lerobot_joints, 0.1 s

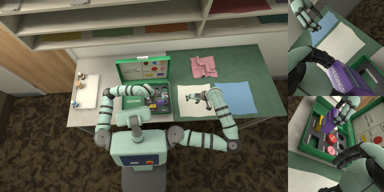R joints 117 134 -84 122 164 -89 -23, 368 -380 182, 0 0 -100, 46 89 0, 48, tips 13 9 104, 18 69 106, 3 70 105. L joints 109 22 -53 103 111 -90 44, 390 -161 164, 0 1 -100, -5 100 1, 57, tips 13 -6 104, 17 -75 105, 4 -75 105. Torso joints 102. Base. Camera -11 -97 1209, 40 5 -92, -4 -100 -7
{"right_j1.pos": 116.7, "right_j2.pos": 133.8, "right_j3.pos": -84.0, "right_j4.pos": 122.3, "right_j5.pos": 163.8, "right_j6.pos": -88.9, "right_j7.pos": -23.5, "right_grip.pos": 60, "right_thumb_x.pos": 12.8, "right_thumb_y.pos": 8.9, "right_thumb_z.pos": 104.2, "right_index_x.pos": 17.8, "right_index_y.pos": 69.3, "right_index_z.pos": 105.6, "right_middle_x.pos": 3.1, "right_middle_y.pos": 70.1, "right_middle_z.pos": 105.3, "left_j1.pos": 108.6, "left_j2.pos": 22.4, "left_j3.pos": -52.9, "left_j4.pos": 103.5, "left_j5.pos": 110.6, "left_j6.pos": -89.6, "left_j7.pos": 43.7, "left_grip.pos": 70, "left_thumb_x.pos": 12.7, "left_thumb_y.pos": -5.7, "left_thumb_z.pos": 104.5, "left_index_x.pos": 17.5, "left_index_y.pos": -74.6, "left_index_z.pos": 105.4, "left_middle_x.pos": 3.5, "left_middle_y.pos": -75.2, "left_middle_z.pos": 105.2, "t1.pos": 102.1, "forward.pos": 0.0, "left.pos": 0.0, "turn_left.pos": 0.0}

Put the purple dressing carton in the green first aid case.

{"right_j1.pos": 116.7, "right_j2.pos": 133.7, "right_j3.pos": -84.1, "right_j4.pos": 122.3, "right_j5.pos": 163.8, "right_j6.pos": -88.7, "right_j7.pos": -23.5, "right_grip.pos": 60, "right_thumb_x.pos": 12.9, "right_thumb_y.pos": 8.7, "right_thumb_z.pos": 104.2, "right_index_x.pos": 17.8, "right_index_y.pos": 69.4, "right_index_z.pos": 105.6, "right_middle_x.pos": 3.1, "right_middle_y.pos": 70.2, "right_middle_z.pos": 105.4, "left_j1.pos": 108.6, "left_j2.pos": 18.7, "left_j3.pos": -53.0, "left_j4.pos": 99.5, "left_j5.pos": 109.7, "left_j6.pos": -88.7, "left_j7.pos": 39.9, "left_grip.pos": 52, "left_thumb_x.pos": 13.9, "left_thumb_y.pos": -19.9, "left_thumb_z.pos": 104.1, "left_index_x.pos": 17.9, "left_index_y.pos": -65.3, "left_index_z.pos": 105.3, "left_middle_x.pos": 3.6, "left_middle_y.pos": -69.7, "left_middle_z.pos": 104.4, "t1.pos": 102.2, "forward.pos": 0.0, "left.pos": 0.0, "turn_left.pos": 0.0}
